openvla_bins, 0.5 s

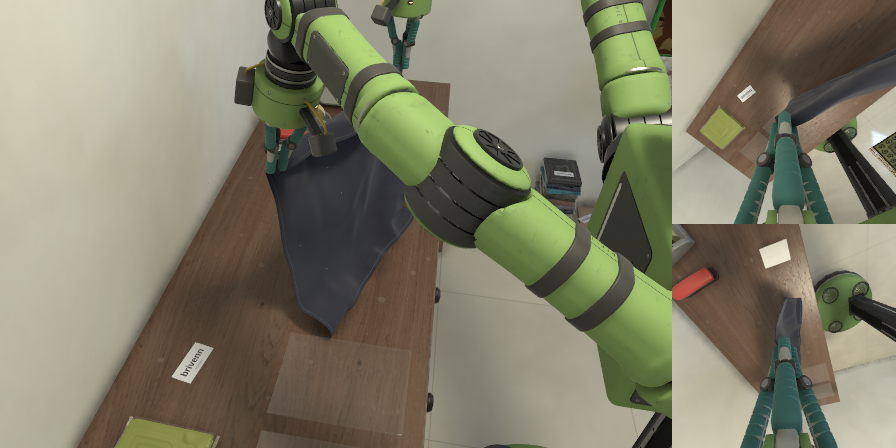R 120 -296 1050, 0 76 65, 100 0 1, 5. L -84 -86 803, -20 65 73, 50 -57 65, 7. Camera 769, 1 -76 -65

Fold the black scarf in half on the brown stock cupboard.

82 158 191 128 128 128 16 83 159 191 153 109 151 14
